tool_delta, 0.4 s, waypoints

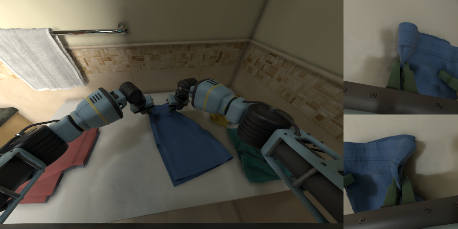R -1 471 492, -35 91 21, 89 26 37, 7. L -129 463 468, 18 91 38, 94 -27 20, 5. Base. Head 0 46. Camera 1284, 0 72 70, 100 0 0

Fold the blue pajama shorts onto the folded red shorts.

R509487454500508503498 L507513463500508498502 B500500500
